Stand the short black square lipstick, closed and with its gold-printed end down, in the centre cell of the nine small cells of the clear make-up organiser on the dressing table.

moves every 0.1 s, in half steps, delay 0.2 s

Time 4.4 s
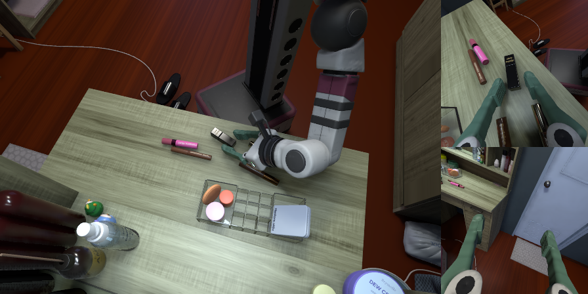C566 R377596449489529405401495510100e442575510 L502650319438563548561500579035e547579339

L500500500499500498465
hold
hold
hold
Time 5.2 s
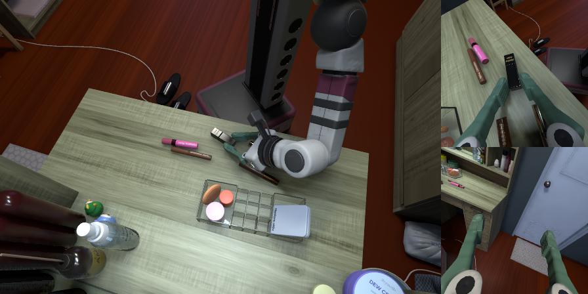C566 R377596449489529405401495510100e442575510 L501650319439563547561500579020e547579339

hold
hold
L500484500
L500468500497502499500
L503450498489506497500
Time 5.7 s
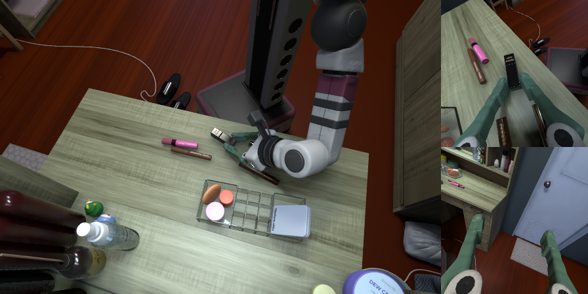C566 R377596449489529405401495510100e442575510 L501650319439563547561500579019e547579339

L506438494484508496500
L506440490478512494500
L504448484474516492500
L504456479472518489500
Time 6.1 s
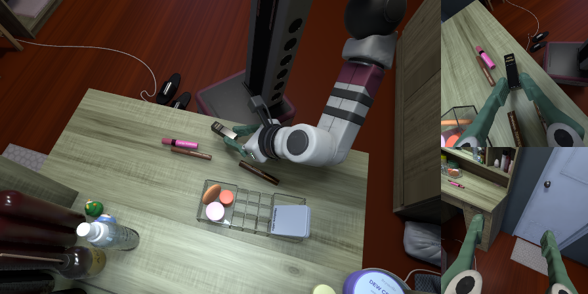C566 R378595449489529405401495510100e442575510 L502638318443570543565505576019e560575340

L506460475471518490500
L508466470471518490500
L508470467471518490500
L509474464471518490500
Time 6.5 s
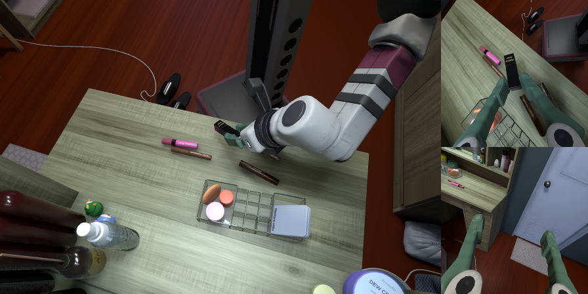C566 R377596449489529405401495510100e442575510 L503629313455583533575515564019e567565335

L509478464471518490500
L510480462471518490500
L510484459471518490500
L509488457470516488500
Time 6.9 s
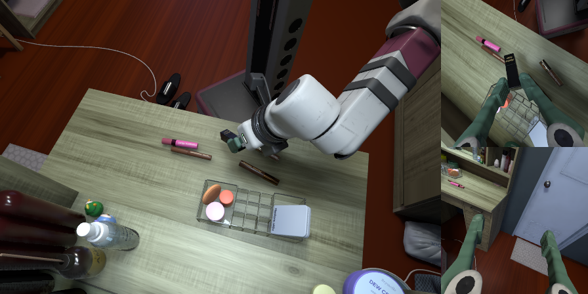C566 R377596449489529405401495510100e442575510 L506623305466592518585521549019e569557330

L509490457470516488500
L510490459471518490500
L510492459469518491500
L509496460468516489500
